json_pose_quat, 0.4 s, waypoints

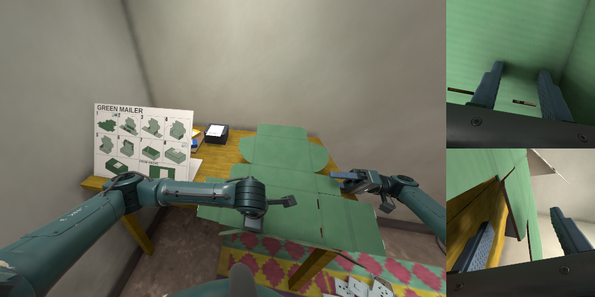R 520 -330 846, 13 99 -7, -37 12 92, 69. L 393 -76 798, 39 -23 -89, -90 10 -42, 42. Base. Camera 115 9 1244, 81 8 -58, 10 -100 0
{"right": {"position": [0.520, -0.330, 0.846], "rotation": [0.172, -0.095, 0.727, 0.658], "gripper": 0.069}, "left": {"position": [0.393, -0.076, 0.798], "rotation": [0.072, -0.635, 0.737, -0.220], "gripper": 0.042}, "base": [0.000, 0.000, 0.000]}

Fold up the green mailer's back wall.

{"right": {"position": [0.525, -0.294, 0.846], "rotation": [0.153, -0.114, 0.732, 0.654], "gripper": 0.024}, "left": {"position": [0.394, -0.076, 0.786], "rotation": [0.069, -0.637, 0.738, -0.215]}}
